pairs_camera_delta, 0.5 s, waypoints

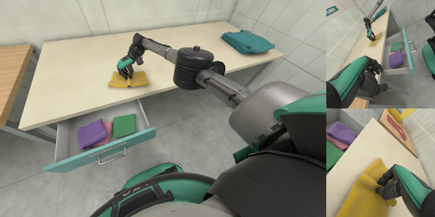R -211 -184 647, -6 50 86, -98 11 -14, 4, tips 14 33 125, 20 52 126, 4 52 126, -13 48 121, -28 49 110. L -558 112 279, 2 50 87, -64 67 -37, 37, tips 15 -21 125, 21 -72 125, 4 -73 126, -12 -72 121, -27 -75 109. Base. Head -23 49. Camera 1266, 6 -56 -83

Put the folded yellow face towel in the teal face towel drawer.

R: position x=+3 y=-9 z=-15 rotation rx=-0.1 ry=+0.2 rz=-0.1 grip=-4 thumb thumb_x=+6 thumb_y=+39 thumb_z=-18 index index_x=-1 index_y=-20 index_z=-9 middle middle_x=+1 middle_y=-13 middle_z=-6 ring ring_x=+0 ring_y=+0 ring_z=+0 little little_x=+0 little_y=+0 little_z=+0 | L: position x=+0 y=+0 z=+1 rotation rx=-0.1 ry=+0.0 rz=+0.0 grip=+1 thumb thumb_x=+0 thumb_y=+1 thumb_z=+0 index index_x=+0 index_y=-1 index_z=+0 middle middle_x=+0 middle_y=-1 middle_z=-1 little little_x=+0 little_y=+0 little_z=+0 | base forward=+0 left=+0 turn_left=+0.0
